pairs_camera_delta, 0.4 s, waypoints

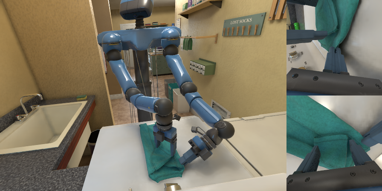R 105 250 627, 9 92 39, 75 19 -63, 74. L 174 289 581, -76 65 8, 63 69 36, 3. Base. Camera 1478, -7 -91 -40

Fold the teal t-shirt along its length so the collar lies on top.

R: position x=-20 y=+0 z=-24 rotation rx=-1.7 ry=-11.9 rz=-7.8 grip=-20 | L: position x=+0 y=+0 z=+0 grip=-2 | base forward=+0 left=+0 turn_left=+0.0
